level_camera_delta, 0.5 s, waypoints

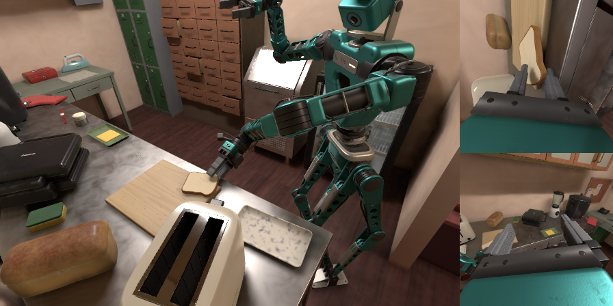R -11 99 1070, -89 7 -45, -45 -26 85, 94. L -90 558 627, -66 44 -60, 32 90 30, 35. Camera 589, -4 59 80, 100 6 0

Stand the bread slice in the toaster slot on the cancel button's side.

R500500500 L498500498500500500473
